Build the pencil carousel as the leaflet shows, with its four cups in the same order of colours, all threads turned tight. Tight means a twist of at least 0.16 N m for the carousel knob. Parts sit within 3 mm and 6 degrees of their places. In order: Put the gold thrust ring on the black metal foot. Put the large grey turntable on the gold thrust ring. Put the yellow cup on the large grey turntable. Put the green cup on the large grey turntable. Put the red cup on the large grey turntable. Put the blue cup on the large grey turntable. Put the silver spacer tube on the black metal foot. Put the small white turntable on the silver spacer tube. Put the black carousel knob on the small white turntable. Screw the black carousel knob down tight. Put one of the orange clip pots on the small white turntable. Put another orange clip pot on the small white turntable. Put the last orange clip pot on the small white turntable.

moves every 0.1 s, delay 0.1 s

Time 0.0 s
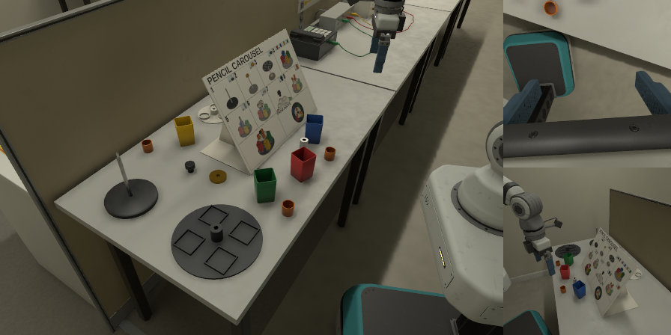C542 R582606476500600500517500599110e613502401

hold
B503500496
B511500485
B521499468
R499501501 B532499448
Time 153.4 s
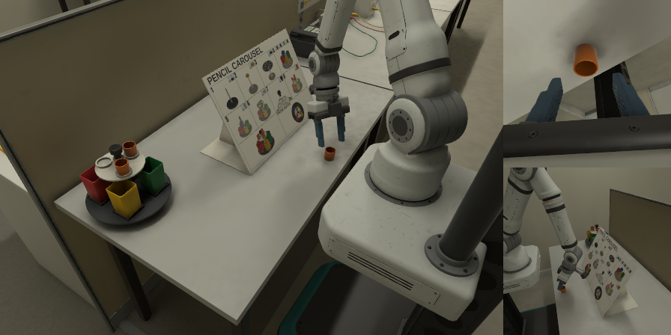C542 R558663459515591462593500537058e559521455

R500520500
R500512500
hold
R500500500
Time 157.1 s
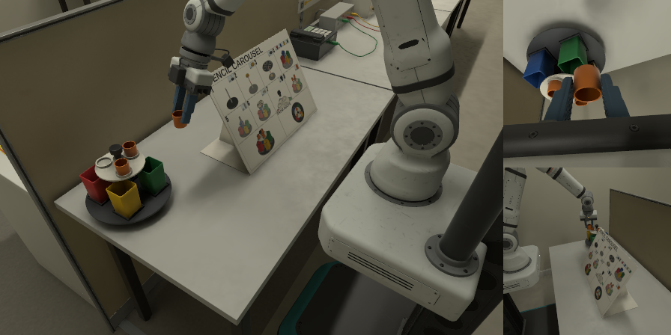C542 R453618427468591475561500421031e542508413

R442494490500519501500
R442497490500518501500
R443501490500518501500
R444508490500517500500
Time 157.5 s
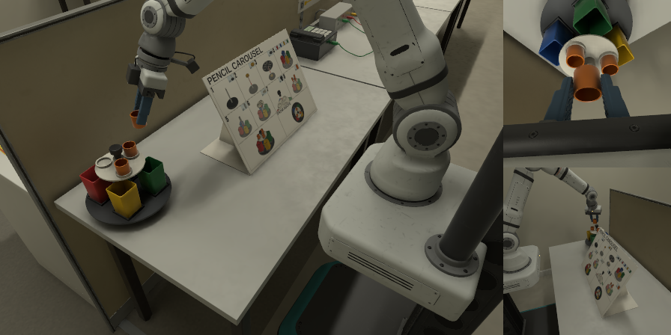C542 R430616423463591484539499408031e531514410

R446514489501516500500
R451523488501514501500
R459530487501511501500
R471532489500507501500
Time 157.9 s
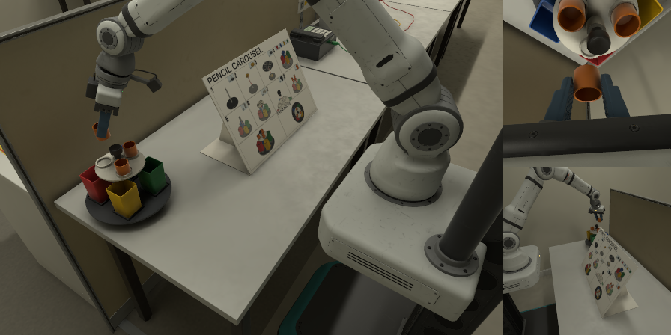C542 R410623418460591492519500402031e516524408

R482528492
R491519496500501501500
hold
hold
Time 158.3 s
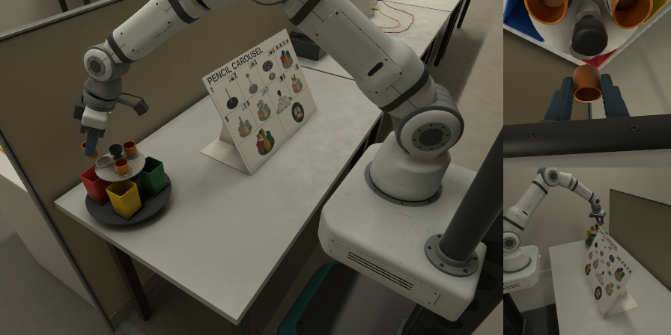C542 R403632415459591494514500401031e508533406

hold
hold
R506503501
R512505502
R514507502
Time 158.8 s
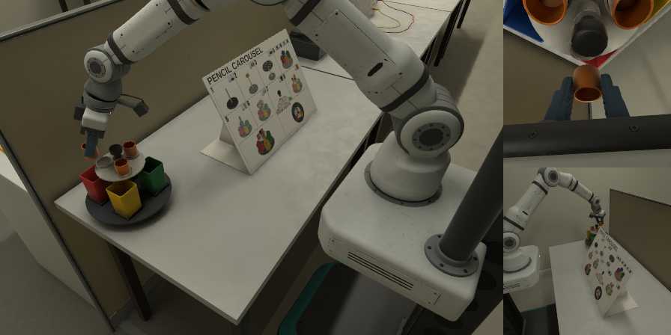C542 R404633415459591494514500401031e508533406

R511507502
R507508501
R503507500
R501508500
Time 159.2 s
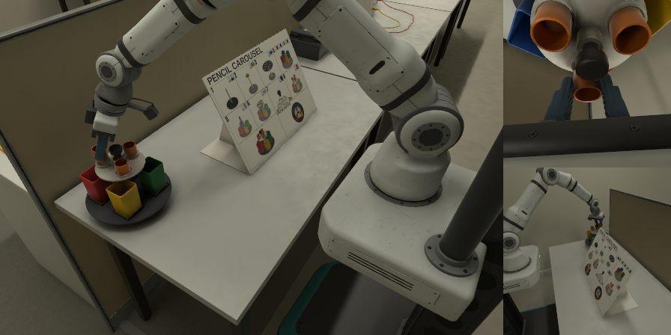C542 R408636416459591494514500401031e509531407

R500508500
R500508500
R500507500
hold
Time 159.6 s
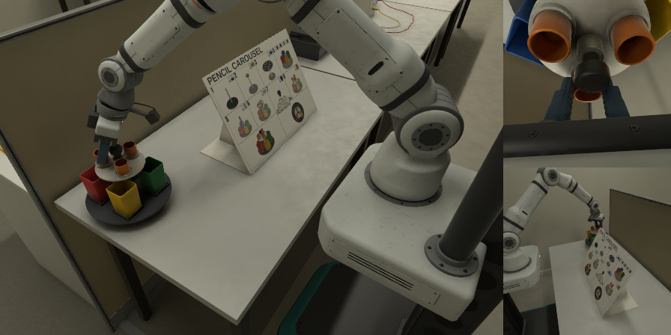C542 R408639416459591494514500401031e508533407

R500502500
hold
hold
R500501500500500500513
hold
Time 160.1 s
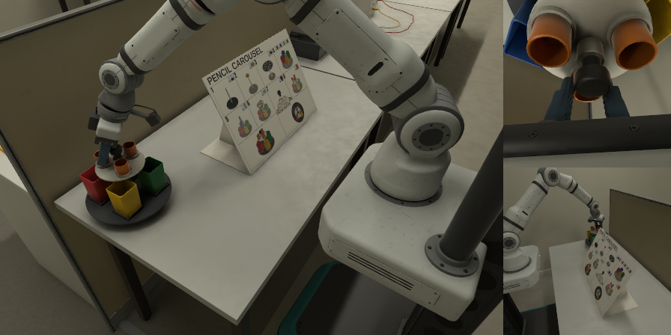C542 R408639416459591494514500401031e508533407

hold
hold
hold
R500500500
R500496500
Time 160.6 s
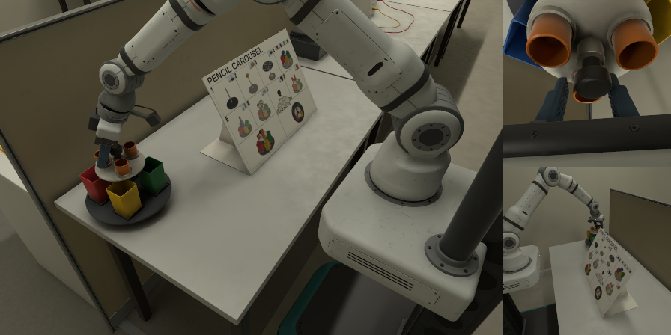C542 R408640416459591494514500401044e508533407

R500488500
R500478500
R501469500
R501465500
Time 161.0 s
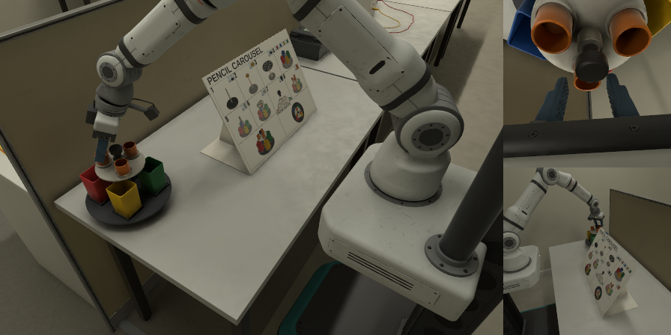C542 R408634416459591494514500401044e509531407

R500463500
R500468500
R500476500
R500485500
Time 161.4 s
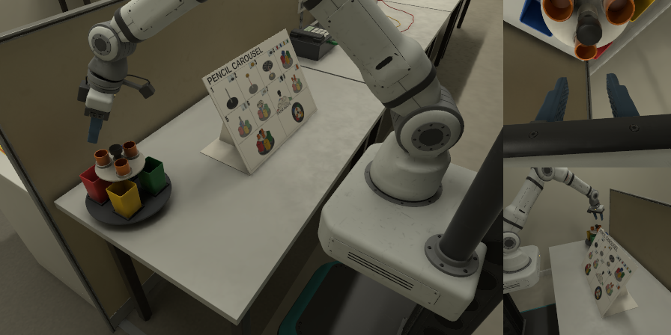C542 R408620416459591494514500401044e514526406

hold
hold
hold
hold
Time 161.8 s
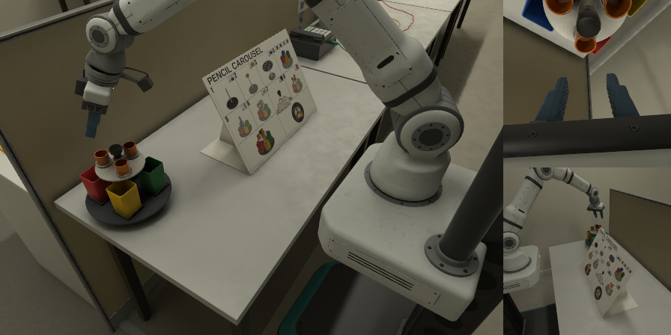C542 R408618416459591494514500401044e516525406

hold
hold
R500500500
hold
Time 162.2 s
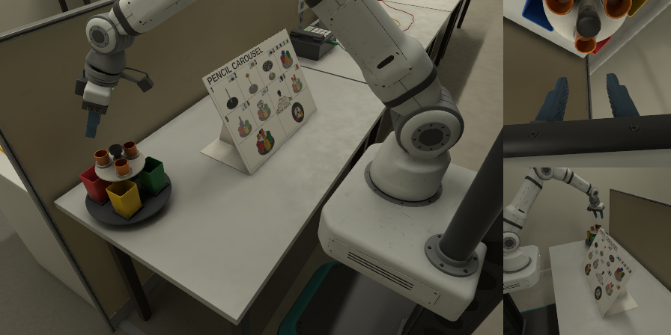C542 R408618416459591494514500401044e515525406

hold
hold
hold
hold
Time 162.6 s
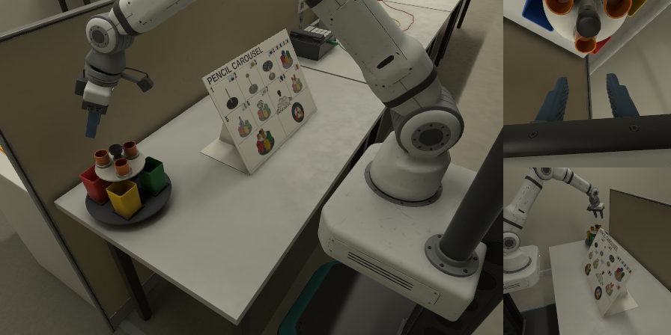C542 R408618416459591494514500401044e515525406

done
